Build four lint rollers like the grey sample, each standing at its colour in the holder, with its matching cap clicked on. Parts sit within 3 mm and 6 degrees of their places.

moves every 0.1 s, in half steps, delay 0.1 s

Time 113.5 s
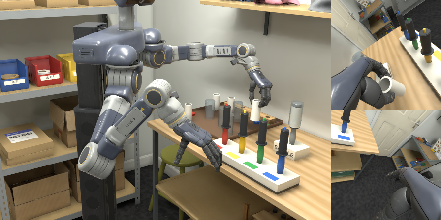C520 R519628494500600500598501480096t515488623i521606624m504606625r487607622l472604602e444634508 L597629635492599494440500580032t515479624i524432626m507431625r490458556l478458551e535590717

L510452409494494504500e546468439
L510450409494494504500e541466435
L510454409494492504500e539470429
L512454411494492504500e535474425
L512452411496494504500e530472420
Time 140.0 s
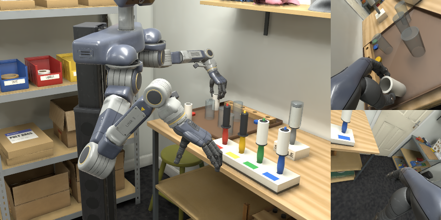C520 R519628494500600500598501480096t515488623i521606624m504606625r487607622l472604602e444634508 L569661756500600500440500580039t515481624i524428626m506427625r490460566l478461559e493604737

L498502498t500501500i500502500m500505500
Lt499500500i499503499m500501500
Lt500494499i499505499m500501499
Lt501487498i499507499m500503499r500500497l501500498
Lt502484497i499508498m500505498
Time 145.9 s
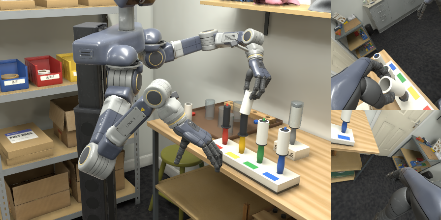C520 R519628494500600500598501480096t515488623i521606624m504606625r487607622l472604602e444634508 L578610600477597492463499593032t515479624i524432626m506431625r490457556l478458551e548573697

L473502492510500471500e488456503
L476506496510500473500e494476498
L488508499507500483500e500500500
L500508502e506516498
L502506502
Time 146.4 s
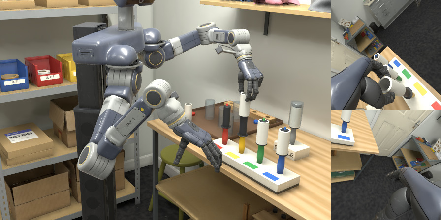C520 R519628494500600501598500480096t515488623i521606624m504606625r487607622l472604602e444634508 L575611598497600500463499593032t515479624i524432626m506431625r490457556l478458551e546565698

hold
hold
hold
hold
L498514504500500498500
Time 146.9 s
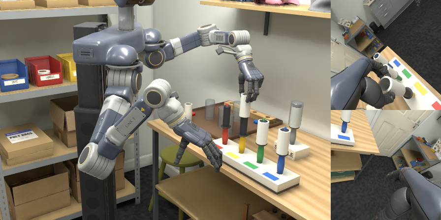C520 R519628494500600500598500480096t515488623i521606624m504606625r487607622l472604602e444634508 L575612598497600500463499593032t515479624i524432626m506431625r490457556l478458551e546567698

L498532504t502486497i499508498m499504499
L498548502
L498558502e504522502
L498556502
L498548502
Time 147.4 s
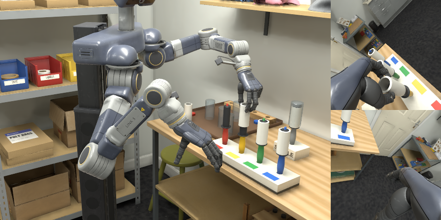C520 R519628494500600500598501480096t515488623i521606624m504606625r487607622l472604602e444634508 L575624598498600500463499593032t515479624i524432626m505431625r490457556l478458551e547571698

L498536502
L496524502
L496512502
hold
hold
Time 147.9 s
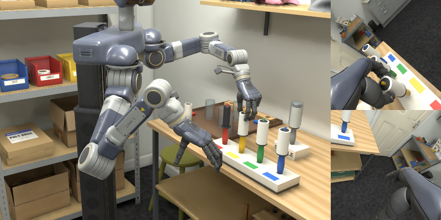C520 R519628494500600500598501480096t515488623i521606624m504606625r487607622l472604602e444634508 L575631598498600500463499593032t516479624i524432626m505431625r490457556l478458551e548576699

hold
L500500502t500493499i500504499m500502500
Lt499500500i500501500m500501500
Lt500502500i500499500m500499500
Lt500503500i500497500m500497500
L498496502t501503500i500496500m500496500
L498490502t500507500i500489500m500491500r500501502l500501501
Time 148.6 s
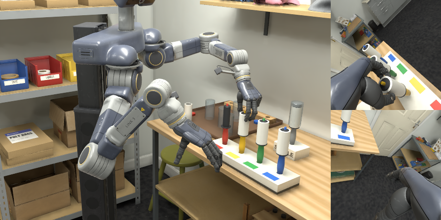C520 R519628494500600500598500480096t515488623i521606624m504606625r487607622l472604602e444634508 L575631598498600500463499593037t515482624i524430626m505430625r490457556l478458551e548576699

L498474502t500508500i499488500m500489500r500504504l501502505
L496458504t500505500m501491500r500501505l500501503e496476500
L491434517t500502500r500501503l501501505e489468511
L484420535500504500500i500499500r500499504l501501504e480468526
L473438564500512500500l501501504
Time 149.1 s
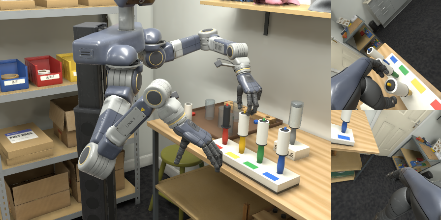C520 R519628494500600501598501480096t515488623i521606624m504606625r487607622l472604602e444634508 L574622599498600500463499593057t515489624i523417626m506418625r490459560l478460555e546571700

L462466589500520500500r499499503
L459492599500524500500r500500502e448534580
L459508601500526500500l500500501e441538576
L457518599500526500500
L457526599500526502500r500501501
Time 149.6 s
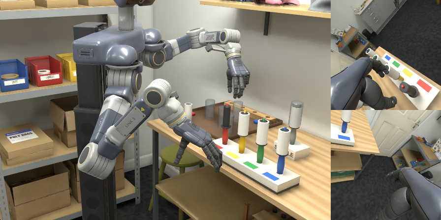C520 R519628494500600501598500480096t515488623i521606624m504606625r487607622l472604602e444634508 L565614622499600500480500598057t515489624i524417626m506417625r490459564l479461559e533575719

L459532597500528502500e432554555
L459534597500530500500e427546547
L459536597502530500500r500500501
L459536595502528500500
L459536595500528502500
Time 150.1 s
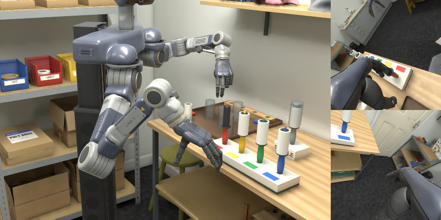C520 R519628494500600501598501480096t515488623i521606624m504606625r487607622l472604602e444634508 L553623652500600500508500600057t515489624i524417626m506417625r490459566l479461560e509592735

L459536595500530502500e433534519
L459536597500530500500e433526515
L459534597502528500500e437520511
L459534595502528500500e440518506
L459536595500528502500e440496508
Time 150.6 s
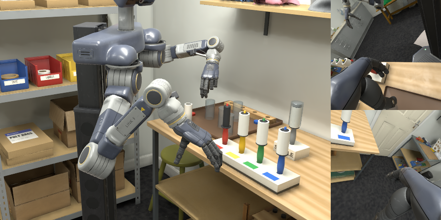C520 R519628494500600500598500480096t515488623i521606624m504606625r487607622l472604602e444634508 L543631675500600500532500595057t515489624i524417626m506417625r490459566l479461560e493599739

L459536597500526502500e443464510
L459536597502526500500e445440510
L459534593502524500500e456432505
L462532589502520500500e466434502
L469536572500516500500e480442499
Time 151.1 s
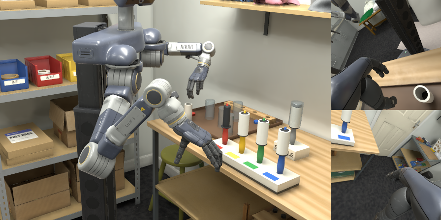C520 R519628494500600500598501480096t515488623i521606624m504606625r487607622l472604602e444634508 L532641702500600500554500584057t515489624i524417626m506417625r490459566l479461560e477589741

L476538554500512500500e494456498
L486534531e502470498
L495526510502502500500e506488500
L498514500e506496500
L498504500e502496500
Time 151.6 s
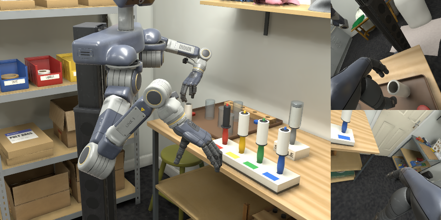C520 R519628494500600500598500480096t515488623i521606624m504606625r487607622l472604602e444634508 L527651714500600500562500579057t515489624i524417626m506417625r490459566l479461560e475579740

Le500502500
hold
L498502498t500496500i500503500m500504500
L498510498t500495500i500504500m500505500
L498520498t500495500i500504500m500505500
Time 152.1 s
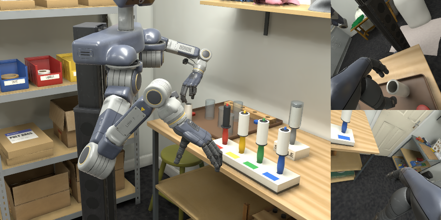C520 R519628494500600500598500480096t515488623i521606624m504606625r487607622l472604602e444634507 L527651714500600500562500579056t515489624i524417626m506418625r490459566l479461560e475579740

L498530500t500496500i500505500m500505500
L498534500t500496500i500505500m500505500
L498530500t500496500i500506500m500505500
L498524500t500496500i500506500m500505500e506510502
L498516500t500496500i500507500m500505500e506500500
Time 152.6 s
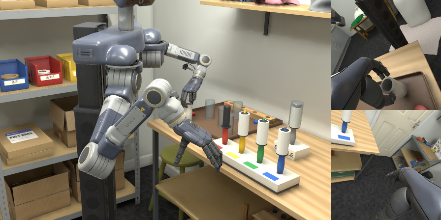C520 R519628494500600500598501480096t515488623i521606624m504606625r487607622l472604602e444634507 L527659714500600500562500579041t515482624i524425626m506426625r490459566l479461560e476584741

L498508500t500496500i500507500m500505500e502504502
Lt500499500i500502500m500501500e500506500
Lt500494499i500503499m500502499r500500499l500500499
Lt501488497i499505498m500504498r500500497l500500497
Lt501486497i499506498m500505498l501500497
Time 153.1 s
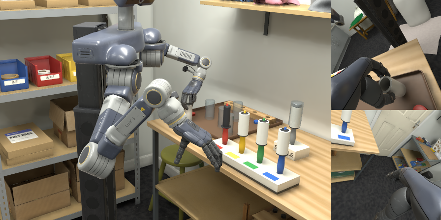C520 R519628494500600500598500480096t515488623i521606624m504606625r487607622l472604602e444634508 L527661714500600500562500579035t515480625i524430626m506430625r490459566l479461559e477585741

L498500500i499507498r500500497
Li499508498m500506498r500500497l501499498
L498500498t501487498l500500498
Lr500500497l500500498
L498500498r500500497l500500498
hold
Lr500499497l500499498
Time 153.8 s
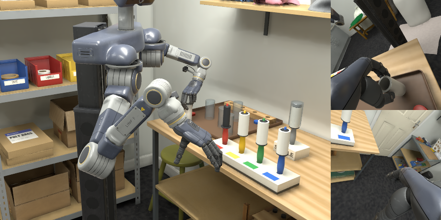C520 R519628494500600500598501480096t515488623i521606624m504606625r487607622l472604602e444634508 L527662714500600500562500579032t515478624i524431625m507431625r491460560l479460554e477585741

hold
L498488498
L500468498r499499499l500499498
L511446489e510470499
L530434470502500502500e530464500
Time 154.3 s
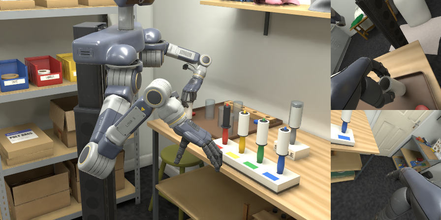C520 R519628494500600500598501480096t515488623i521606624m504606625r487607622l472604602e444634508 L528657713500600500562500579032t515478624i524431625m507431625r490458557l478459552e476584741

L549434452502502504500r500499499e556468498
L564444439502502504500e576478495
L569452431504502504500e589478488
L565452429504502506500e591480481
L561452427504502506500e588482476
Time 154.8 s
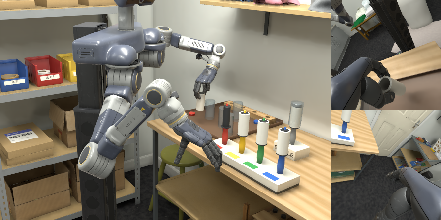C520 R519628494500600500598501480096t515488623i521606624m504606625r487607622l472604602e444634508 L544641698496600504563500578032t515478624i524431625m507431625r490457556l478459551e493576739

L557450422504502504500e588478468
L552450420504502504500e583476462
L546450416504502506500e581490458
L540450415504502506500e579508456
L536450411504502506500e579516450
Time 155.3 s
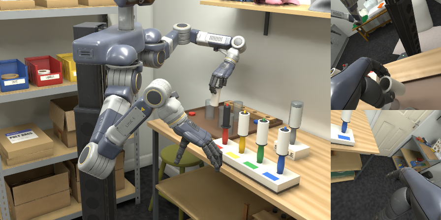C520 R519628494500600500598500480096t515488623i521606624m504606625r487607622l472604602e444634508 L559627676491599508565500576032t515478624i524431625m507431625r490457556l478459551e517571730

L530450410504502506500e576508442
L523450408504504504500e572504437
L517450407504502504500e565492431
L511452407504502506500e557480426
L507452405504502506500e551476422
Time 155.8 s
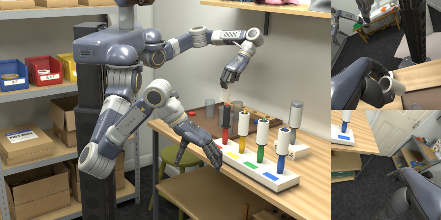C520 R519628494500600500598501480096t515488623i521606624m504606625r487607622l472604602e444634508 L566613650486598513567500575032t515478624i524431625m507431625r490457556l478459551e537572714

L501452404504502504500
L495454404504502504500
L491456406504502504500
L490466417502502504500
L491488432
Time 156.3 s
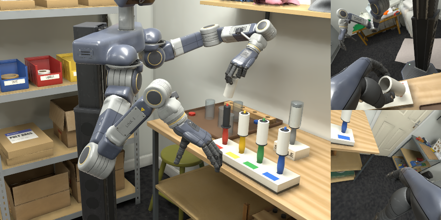C520 R519628494500600500598501480096t515488623i521606624m504606625r487607622l472604602e444634508 L566600621481596519568500573032t515478624i524431625m507431625r490457556l478459551e550566687

L495508454500500502500
L497520480e507506479
L498520498
hold
hold
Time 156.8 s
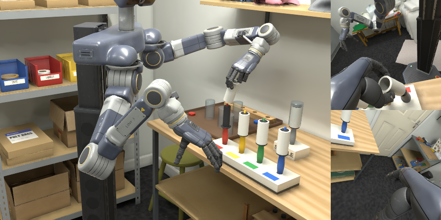C520 R519628494500600500598500480096t515488623i521606624m504606625r487607622l472604602e444634508 L565604615480596519568500573032t515478624i524431625m507431625r490457556l478459551e552568682

hold
hold
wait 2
L498498506
hold
hold
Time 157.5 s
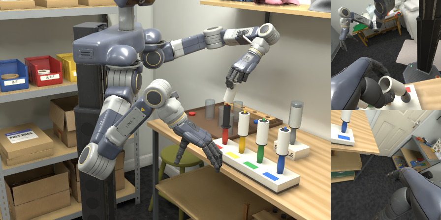C520 R519628494500600501598501480096t515488623i521606624m504606625r487607622l472604602e444634508 L565604615480596519568500573032t515478624i524431625m507431625r490457556l478459551e552568683

L498500502
hold
L498508502502500500500
L498524502504500498500
L498530502
L498522504
L494512506
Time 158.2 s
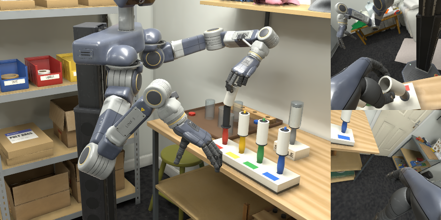C520 R519628494500600501598501480096t515488623i521606624m504606625r487607622l472604602e444634508 L565608615481596521568498573032t515478624i524431625m507431625r490457556l478459551e552570683

L489504511496500496500
L483498515491500489500e487492539
L479498520485500481500e480490556
L479500522478500477500e475498566
L481502519476500478500
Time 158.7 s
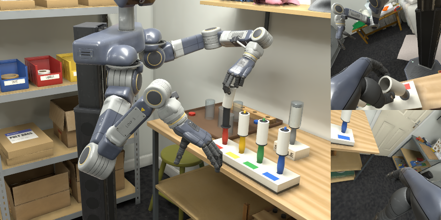C520 R519628494500600501598501480096t515488623i521606624m504606625r487607622l472604602e444634508 L563610618489598514568497573032t515478624i524431625m507431625r490457556l478459551e550569691

L487506513483500483500
L496510504491500493500
L500510500
Lt502487497i499507499m499505499
hold
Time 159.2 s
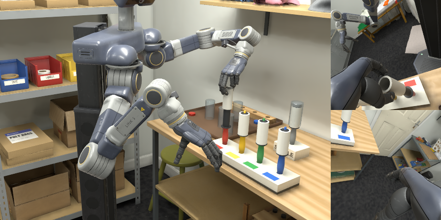C520 R519628494500600500598501480096t515488623i521606624m504606625r487607622l472604602e444634508 L561612619501600502568498573032t515478624i524431625m507431625r490457556l478459551e545572702

hold
hold
hold
L500514502
L500532502498500502500
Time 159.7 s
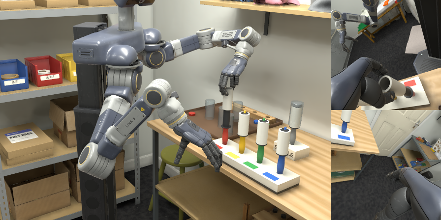C520 R519628494500600500598500480096t515488623i521606624m504606625r487607622l472604602e444634508 L561612620501600502568498573032t516478624i523430626m506431625r490457556l478459551e545572702

L500548502e502526504
L498558504498500500500e500526506
L498558502e500528506
L496548502e500524504
L498536502t500487497
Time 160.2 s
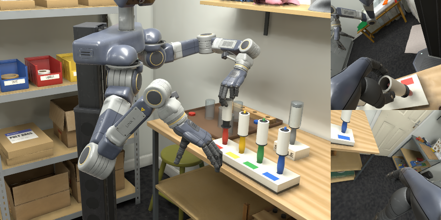C520 R519628494500600501598501480096t515488623i521606624m504606625r487607622l472604602e444634508 L561625619500600501568500573032t516478624i523430626m506431625r490457556l478459551e546579703

L498524502
L498510502
L498502502
hold
hold
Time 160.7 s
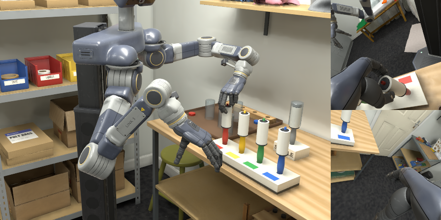C520 R519628494500600500598500480096t515488623i521606624m504606625r487607622l472604602e444634508 L561631620500600501568500573032t515478624i523430626m506431625r490457556l478459551e546582703

L498500502t500494499i500504499m500503499
Lt501500500i500501500m500501500
L498500502t500501500i500498500m500498500
Lt500502500i500497500m500497500
L498496502t500503500i500496500m500496500
L498490502t500508500i500491500m500492500r500501502l500501501
L498476502m500491500r500503503l500502505
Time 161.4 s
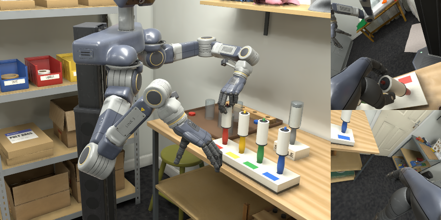C520 R519628494500600500598500480096t515488623i521606624m504606625r487607622l472604602e444634508 L561631620500600501568500573038t516481624i524427626m506428625r490457556l478459551e546582703

L498460504r500502506l500501504e500480498
L495438516r500501504l501502504e492464507
L489428537l501501504e480464526
L481460566m501500500r500500502l501501504e465486549
L476502590500498500500t499500500r500500502l500499503e451506568
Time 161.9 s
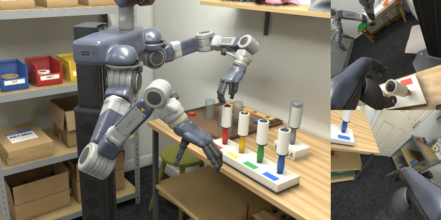C520 R519628494500600501598501480096t515488623i521606624m504606625r487607622l472604602e444634508 L560618623500600501568500573054t516488624i524419626m506419625r490460561l479461556e543575706

L475526600r500500502l500500502e441518572
L475534600500498500500r500500502l500500501e437526569
L475536598r500500502e432524563
L475536596500498502500r500500502e432526555
L475536596e429526549
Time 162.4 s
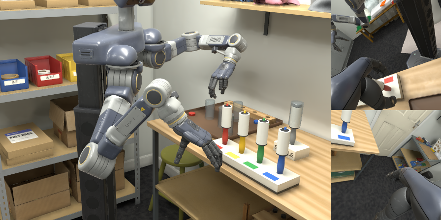C520 R519628494500600500598500480096t515488623i521606624m504606625r487607622l472604602e444634507 L554624649501600500567500575054t515488624i524419626m507419625r490460565l478461559e526580725

L477536598500498500500e429520541
L475536598e426520537
L475536596502498500500e428520529
L477536596502498500500e433514523
L477536596e435512519
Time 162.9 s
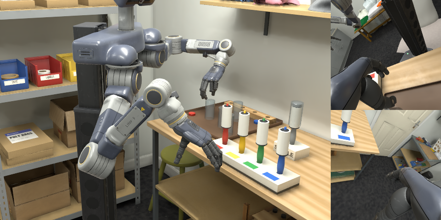C520 R519628494500600500598500480096t515488623i521606624m504606625r487607622l472604602e444634508 L547634676500600500565500576054t515488624i524419626m507419625r490460566l478461559e505586737

L475534596500498500500e437506515
L475536596e443488510
L475538596502498500500e454472507
L477542594502498500500e464474505
Re500502498 L477548592e476478502
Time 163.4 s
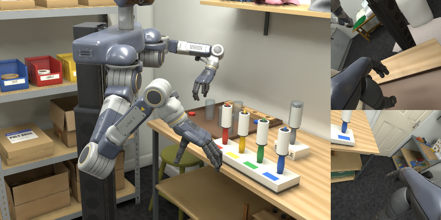C520 R519628494500600500598501480096t515488623i521606624m504606625r487607622l472604602e444633508 L540646706500600500563500577054t515488624i524419626m507419625r490460566l478461559e487584741

L478552588500498500500e488488501
L480552584e490508501
L480554578502498500500e492522503
L482554561e500528500
L489550541e506526500
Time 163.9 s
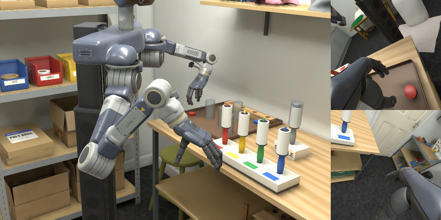C520 R519628494500600500598501480096t515488623i521606624m504606625r487607622l472604602e444634508 L535660727500600499562501578054t515488624i524419626m507419625r490460566l478461559e484585741

L493542519e508522499
L496528506e506516500
L498514500e504504500
hold
hold
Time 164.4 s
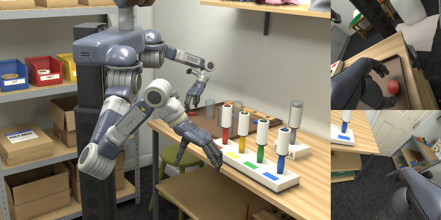C520 R519628494500600500598501480096t515488623i521606624m504606625r487607622l472604602e444634507 L534670733500600500562500578054t515488624i524419626m507419625r490460566l478461559e485590741

hold
L498498500
hold
L498498498
hold
L498498498
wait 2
L498512500t500496500i500504500m500504500
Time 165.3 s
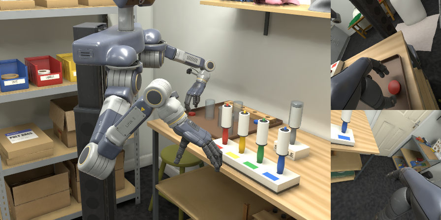C520 R519628494500600500598500480096t515488623i521606624m504606625r487607622l472604602e444634507 L534669733500600500562500578054t515488624i524419626m507419625r490460566l478461559e485590741

L498526500t500495500i500505500m500505500
L498532498t500495500i500505500m500505500
L498530498t500496500i500506500m500505500
L498518500t500496500i500506500m500505500
L498508500t500496500i500506500m500505500
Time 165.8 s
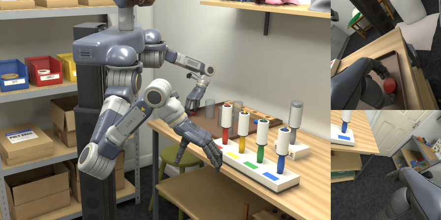C520 R519628494500600500598501480096t515488623i521606624m504606625r487607622l472604602e444634507 L534676732500600500562500578041t515482624i524426626m507425625r490460566l478461559e486594740

Lt500496500i500506500m500505500
L498500500t500496500i500506500m500505500
L498500500t500501500i500501500m500505500
Lm500502500
Lt501488498i499507498m499504498r500500499l500500499
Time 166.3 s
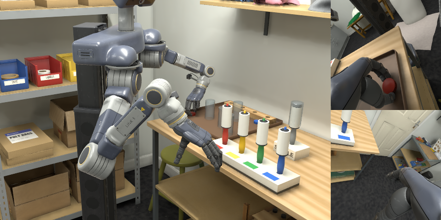C520 R519628494500600500598500480096t515488623i521606624m504606625r487607622l472604602e444634507 L534677732500600500562500578034t515481625i524431626m507432626r490460566l478461559e486595740

Lt502477495i499512497m499508497r500500497l501500497
L498496500t502480495i499510497m500507497
L498478498t502479495i499512497m500508497r500500497l501499497
L498458496i498512497r500500497l501499497
L503436480e490462503
